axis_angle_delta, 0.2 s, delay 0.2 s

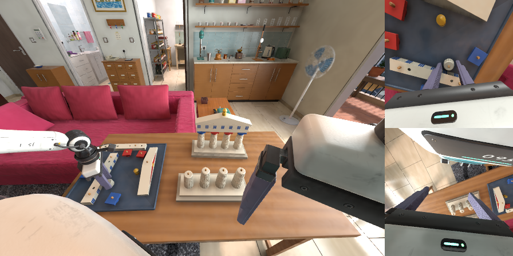R 248 -61 374, 0 0 -100, 1 100 0, 128. L 237 534 36, 0 0 -100, -55 -84 0, 45. Base. Camera 146 41 592, 69 38 -61, 48 -88 0

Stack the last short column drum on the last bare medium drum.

right position: 0.0 0.0 0.0
left position: 0.0 0.0 -0.9; rotation: 0.64 -0.67 0.39 0.1
base: 0.0 0.0 0.0
